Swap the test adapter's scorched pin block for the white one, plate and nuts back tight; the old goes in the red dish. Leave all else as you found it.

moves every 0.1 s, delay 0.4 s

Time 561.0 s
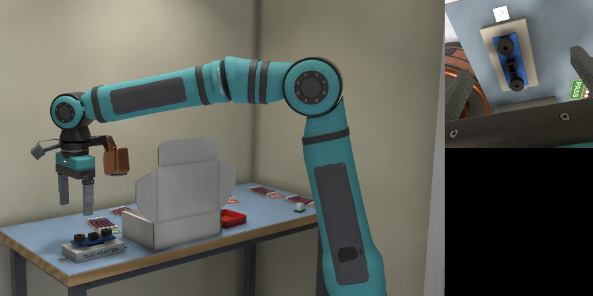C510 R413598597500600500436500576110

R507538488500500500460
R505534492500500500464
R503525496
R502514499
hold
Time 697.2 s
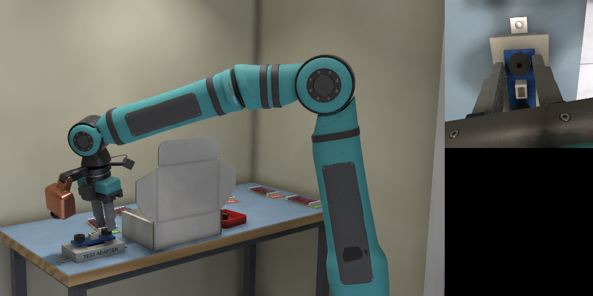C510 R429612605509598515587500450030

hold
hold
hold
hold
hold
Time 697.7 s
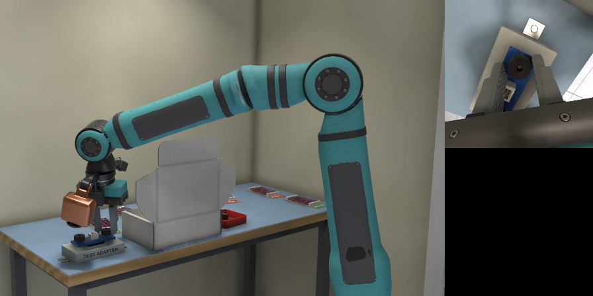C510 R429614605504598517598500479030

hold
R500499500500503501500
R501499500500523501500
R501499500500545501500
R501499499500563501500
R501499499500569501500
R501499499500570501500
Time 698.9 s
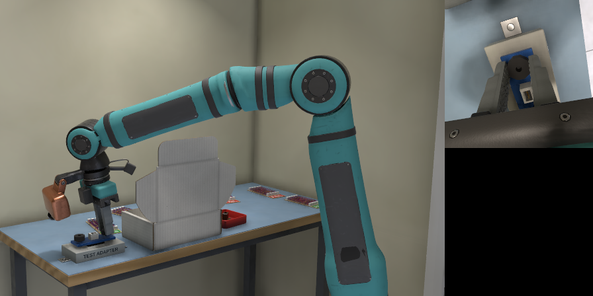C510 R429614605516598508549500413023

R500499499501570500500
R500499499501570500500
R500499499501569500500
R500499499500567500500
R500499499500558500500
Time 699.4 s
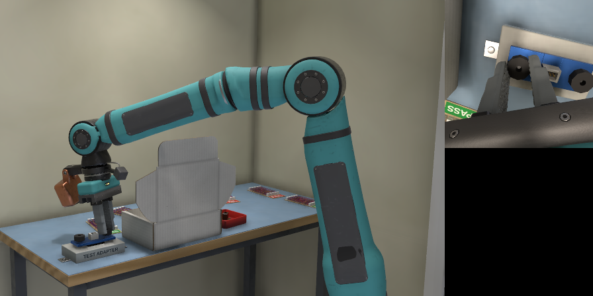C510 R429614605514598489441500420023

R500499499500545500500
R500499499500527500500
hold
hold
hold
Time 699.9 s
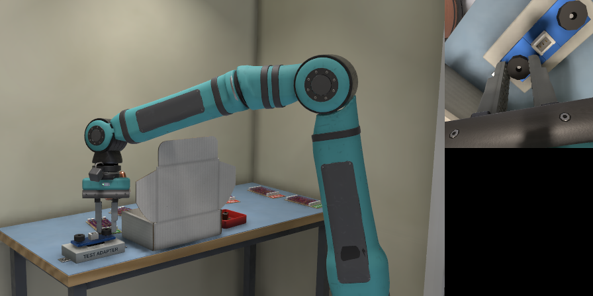C510 R429614605499598483400500504023

hold
R500499499500500500510
R500498499500500500507
hold
hold
R501496500500488500500
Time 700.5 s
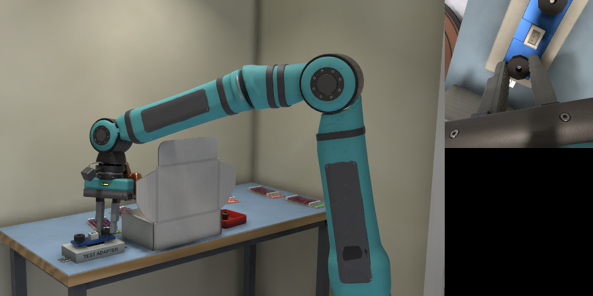C510 R429614605496598483402500521023

R501492500500468500500
R501490500500448500500
R501492500500436500500
R502496500500432500500
R502498499500432500500
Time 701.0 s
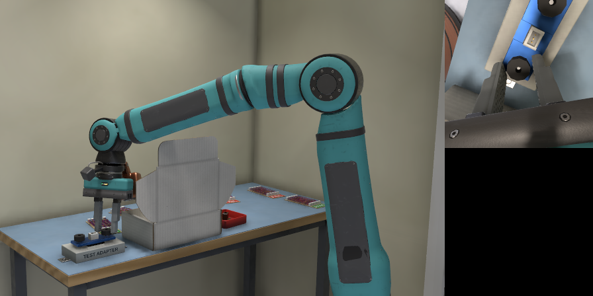C510 R429614604497598483401500515030

R502499500500432500500
R501498500500432500500
R501498500500431500500
R501499500500431500500
R501499501500432500500
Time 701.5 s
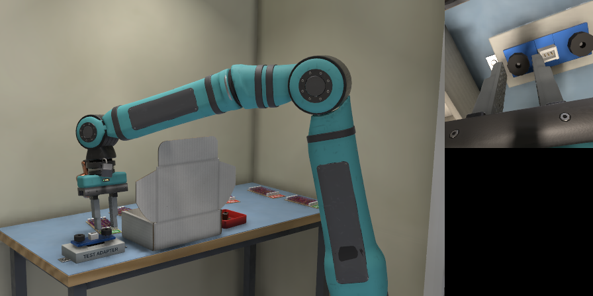C510 R429612605512598488430500429030

R501499500500432500500
R501499500500432500500
R500499500500432500500
R500502500500435500500
R500506501500441500500
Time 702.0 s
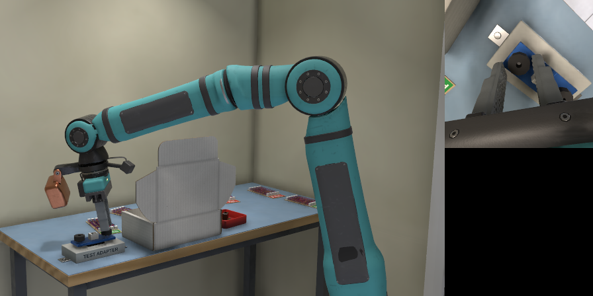C510 R429612605517598504524500403030

R501508500500455500500
R501506500500474500500
R500502500500490500470
R501499500
hold
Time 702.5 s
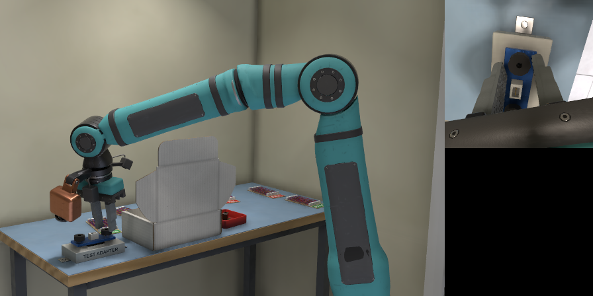C510 R429613605506598516594500465030

hold
R500499500500513500500
R501499500500535501500
R501499500500556501500
R501499500500567501500
R501499499500570501500
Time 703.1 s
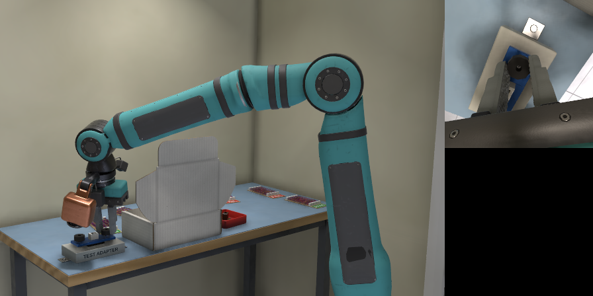C510 R429614605504598517598500479023

R501499499500571501500
R501499499500571501500
R501499499500570500500
R501499499500570500500
R501499499500570500500
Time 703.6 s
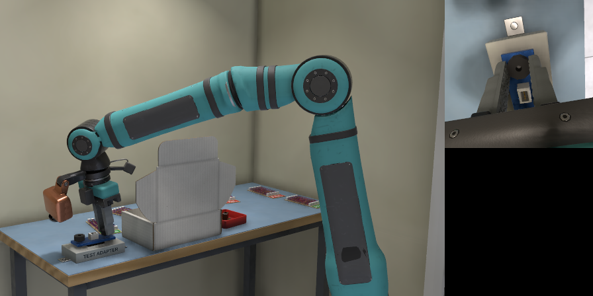C510 R429614605515598509550500413023

R500499499500570500500
R500499499500569500500
R500499499500569500500
R500499499500570500500
R500499499500564500500
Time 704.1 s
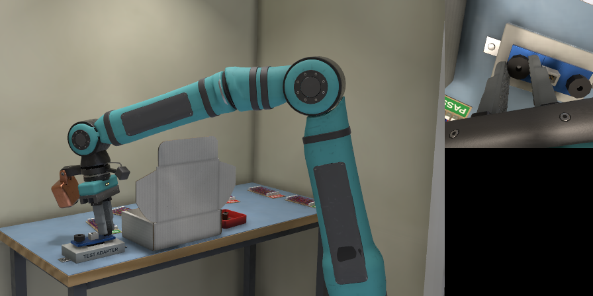C510 R429614605515598491449500414023

R500499499500552500500
R500499499500535500500
R500499499500519500500
hold
hold
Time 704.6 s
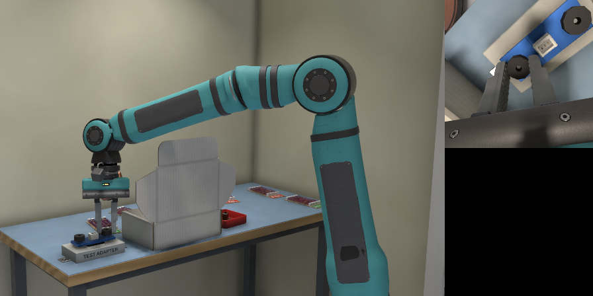C510 R429614605500598483400500497023

hold
R500499499500499500510
R500499499500499500507
hold
hold
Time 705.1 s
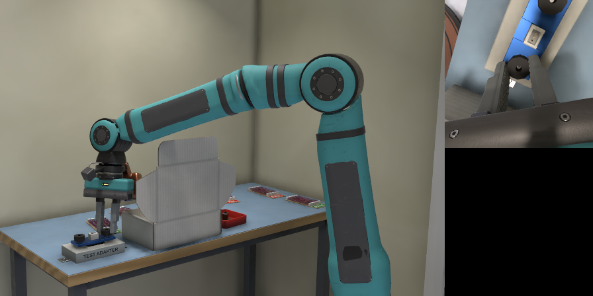C510 R429614605496598483402500521023

R501497499500496500500
R501493499500479500500
R501489499500458500500
R501490500500441500500
R502494500500434500500
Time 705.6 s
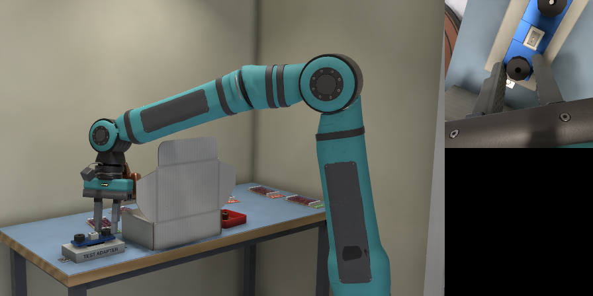C510 R429614605496598483402500521030

R502497500500432500500
R502499500500432500500
R501499500500431500500
R501499500500431500500
R501498500500431500500
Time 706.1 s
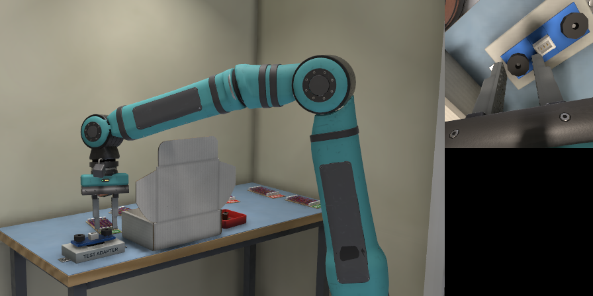C510 R429612605508598485412500453030

R501499501500432500500
R501499501500432500500
R501499500500432500500
R501498500500432500500
R500499500500433500500
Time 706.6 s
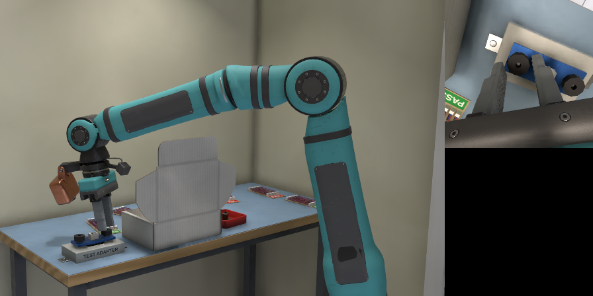C510 R429612605517598499494500400030

R500504500500438500500
R500508501500447500500
R501508500500465500500
R501505500500482500470
hold
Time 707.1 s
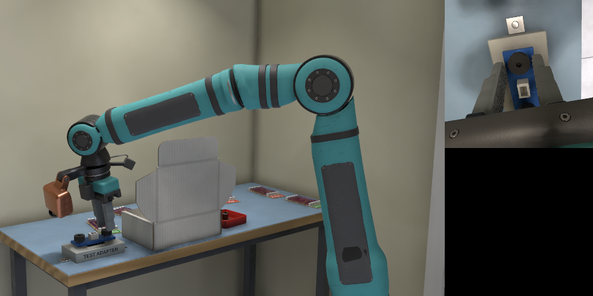C510 R429612605510598514582500442030

R500499500
hold
R500499500500505501500
R500499500500524501500
R501499500500546501500
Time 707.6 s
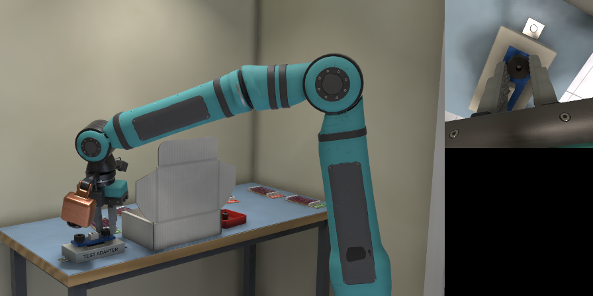C510 R429614605504598517598500480023

R501499500500563501500
R501499499500569501500
R501499499500570501500
R501499499500570501500
R501499499500570500500
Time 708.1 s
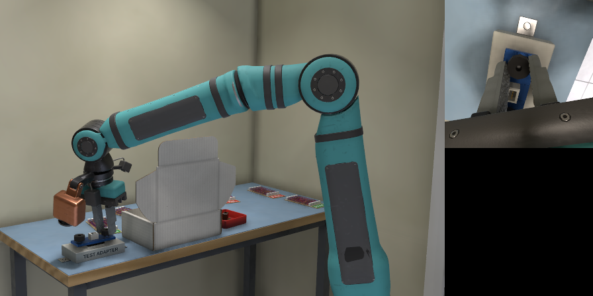C510 R429614605511598514581500441023

R501499499501570500500
R500499499501570500500
R500499499501569500500
R500499499501569500500
R500499499500569500500
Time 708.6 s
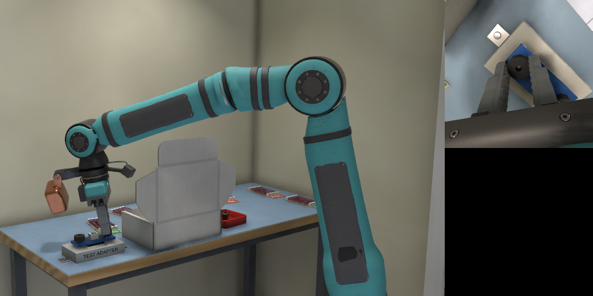C510 R429614605517598498490500401023

R500499498500569500500
R500499499500568500500
R500499498500558500500
R500499499500546500500
R500499498500528499500
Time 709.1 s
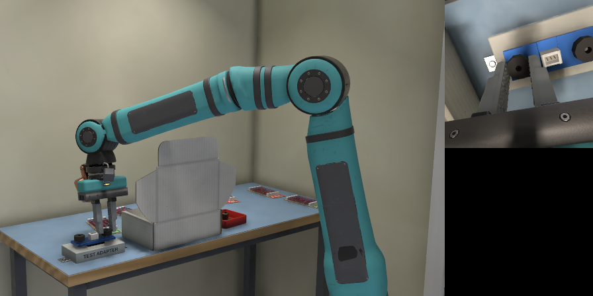C510 R429614605507598484409500458023

hold
R500499499
hold
hold
R500499499500501500510
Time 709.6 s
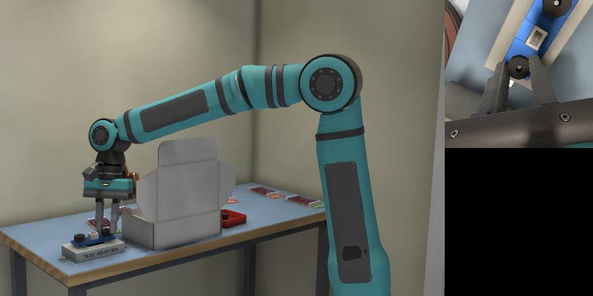C510 R429614605497599483402500517023

R500499499500501500507
hold
hold
R501491500
R501477500
R501457500
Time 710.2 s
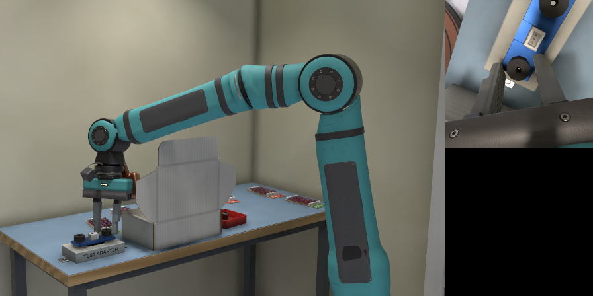C510 R429614604497599483402500519030

R501440499
R501436499500500500540
R501442499500500500540
R500460500500500500540
R500478500500500500528
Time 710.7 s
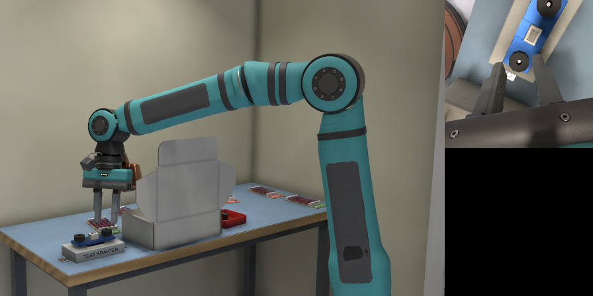C510 R429603605497599483402500519030

hold
hold
hold
hold
hold
